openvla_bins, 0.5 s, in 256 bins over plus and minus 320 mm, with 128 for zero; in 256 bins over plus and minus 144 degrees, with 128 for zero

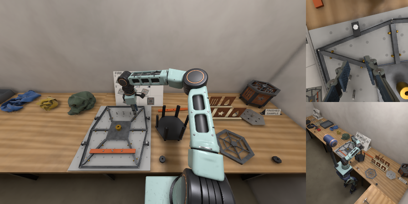R -128 69 758, 8 70 71, 5 71 -70, 38. Base. Camera 1511, 0 -73 -69

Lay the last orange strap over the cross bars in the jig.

172 117 142 127 126 128 70 128 128 128
